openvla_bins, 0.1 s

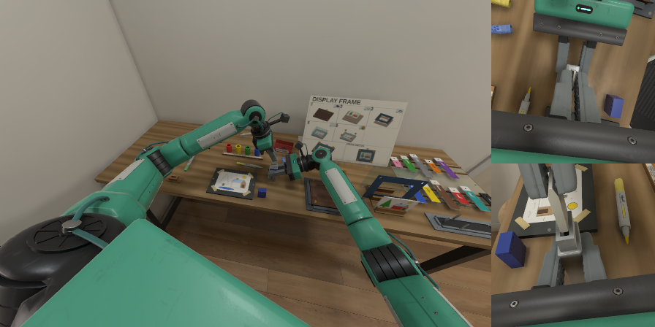R 111 37 726, -90 25 35, 9 -69 72, 18. L 114 -25 668, 44 67 60, -10 70 -71, 5. Base. Head 28 44. Camera 588, 0 -72 -70

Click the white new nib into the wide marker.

128 128 128 128 128 128 0 127 129 129 128 128 128 0 128 128 128 128 128
